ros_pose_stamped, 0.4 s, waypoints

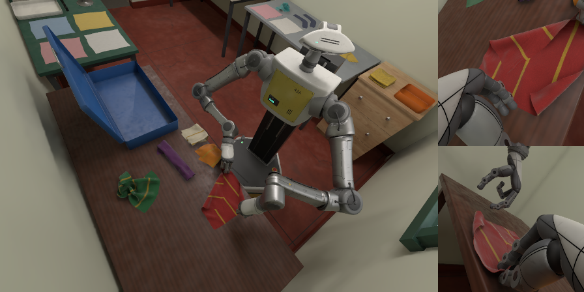R 503 12 805, 36 30 -88, 68 57 47, 0, tips 17 40 135, 27 54 136, 8 54 136, -11 47 61. L 588 239 850, -28 25 -93, -69 62 38, 51, tips 13 -17 134, 26 -84 135, 7 -84 136, -11 -43 72. Base. Camera 957 205 1776, -46 -29 -84, -69 71 14
right_pose: {position: {x: 0.5027, y: 0.0122, z: 0.8047}, orientation: {x: 0.411, y: 0.879, z: 0.220, w: 0.103}}
right_gripper: {position: 0.0000}
right_thumb: {thumb_x: 0.0167, thumb_y: 0.0399, thumb_z: 0.1353}
right_index: {index_x: 0.0270, index_y: 0.0538, index_z: 0.1357}
right_middle: {middle_x: 0.0079, middle_y: 0.0538, middle_z: 0.1362}
right_ring: {ring_x: -0.0107, ring_y: 0.0465, ring_z: 0.0605}
left_pose: {position: {x: 0.5876, y: 0.2391, z: 0.8504}, orientation: {x: 0.400, y: -0.896, z: -0.176, w: 0.076}}
left_gripper: {position: 0.0508}
left_thumb: {thumb_x: 0.0131, thumb_y: -0.0174, thumb_z: 0.1343}
left_index: {index_x: 0.0256, index_y: -0.0843, index_z: 0.1355}
left_middle: {middle_x: 0.0071, middle_y: -0.0844, middle_z: 0.1357}
left_ring: {ring_x: -0.0107, ring_y: -0.0434, ring_z: 0.0715}
base: {forward: 0.0000, left: 0.0000, turn_left: 0.000}

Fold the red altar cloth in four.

right_pose: {position: {x: 0.5042, y: 0.0126, z: 0.8042}, orientation: {x: 0.411, y: 0.879, z: 0.220, w: 0.102}}
right_thumb: {thumb_x: 0.0186, thumb_y: 0.0582, thumb_z: 0.1293}
right_index: {index_x: 0.0237, index_y: 0.0451, index_z: 0.1327}
right_middle: {middle_x: 0.0062, middle_y: 0.0452, middle_z: 0.1318}
right_ring: {ring_x: -0.0107, ring_y: 0.0460, ring_z: 0.0604}
left_pose: {position: {x: 0.5885, y: 0.2384, z: 0.8504}, orientation: {x: 0.400, y: -0.896, z: -0.176, w: 0.076}}
left_gripper: {position: 0.0507}
left_thumb: {thumb_x: 0.0133, thumb_y: -0.0173, thumb_z: 0.1343}
left_index: {index_x: 0.0256, index_y: -0.0840, index_z: 0.1355}
left_middle: {middle_x: 0.0071, middle_y: -0.0845, middle_z: 0.1357}
left_ring: {ring_x: -0.0107, ring_y: -0.0437, ring_z: 0.0717}
